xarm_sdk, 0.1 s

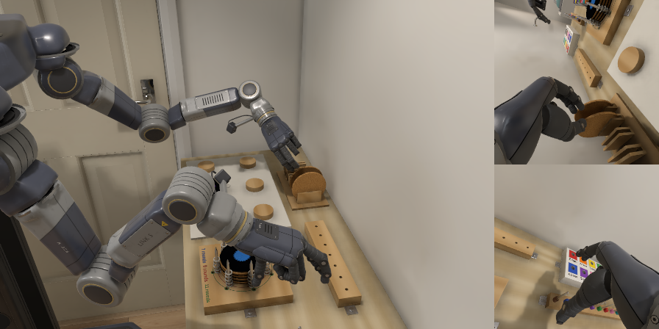R 539 -335 179, 21 -5 -98, 95 -22 21, 96, tips 15 -13 122, 23 105 125, 6 106 126, -10 40 66, -21 39 59. L 666 135 121, 57 -17 -81, 11 99 -13, 15, tips 15 -32 125, 24 -62 125, 6 -62 126, -10 -40 66, -21 -39 60. Base. Camera 402 -830 704, 12 86 -50, 99 -15 -3
right.set_servo_cartesian([539.3, -335.0, 178.6, 167.6, -0.1, 76.8])
right.set_gripper_position(850)
right.move_thumb(15.1, -12.5, 122.5)
right.move_index(23.4, 105.2, 124.5)
right.move_middle(6.2, 105.9, 125.7)
right.move_ring(-10.2, 40.4, 65.9)
right.move_little(-21.1, 39.3, 59.3)
left.set_servo_cartesian([666.3, 134.9, 120.7, -170.5, 35.2, 179.3])
left.set_gripper_position(130)
left.move_thumb(15.2, -32.0, 124.9)
left.move_index(23.6, -61.8, 125.2)
left.move_middle(6.1, -61.8, 125.6)
left.move_ring(-9.7, -40.2, 66.3)
left.move_little(-21.5, -39.1, 59.6)
base.move(0.0, 0.0, 0.0)

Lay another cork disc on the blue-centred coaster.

right.set_servo_cartesian([539.4, -334.9, 178.6, 167.6, -0.2, 76.8])
right.move_thumb(15.2, -12.4, 122.5)
right.move_index(23.3, 105.4, 124.3)
right.move_middle(6.2, 105.7, 125.6)
right.move_ring(-10.2, 40.5, 65.8)
right.move_little(-21.6, 39.1, 59.5)
left.set_servo_cartesian([668.0, 135.1, 117.3, -170.2, 35.1, 179.5])
left.set_gripper_position(132)
left.move_thumb(15.3, -32.1, 124.9)
left.move_index(23.5, -61.7, 124.9)
left.move_middle(6.1, -61.7, 125.7)
left.move_ring(-10.2, -40.2, 66.2)
left.move_little(-21.4, -39.1, 59.0)
